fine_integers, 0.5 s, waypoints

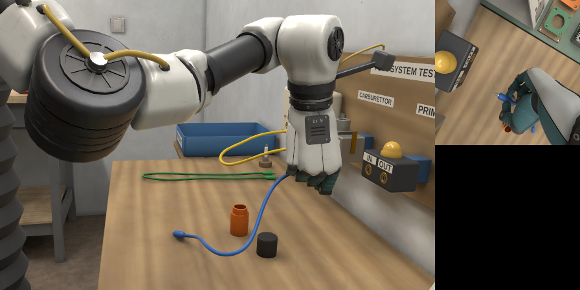R 462 -466 162, 56 44 -70, -44 -56 -70, 1, tips 18 35 106, 19 57 107, 7 45 63, -10 43 56, -22 42 51. Base. Camera -110 -761 368, 72 64 -25, 67 -74 3
46190,-46601,16175,-22473,8711,-5144,51,1820,3530,10579,1887,5650,10720,657,4513,6260,-1002,4340,5569,-2187,4194,5052,0,0,0

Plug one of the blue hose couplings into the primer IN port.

49736,-49038,16145,-20734,8275,-6030,0,2125,5032,9842,2187,4153,9722,660,4433,6313,-1014,4365,5550,-2149,4194,5050,-5,-3,0
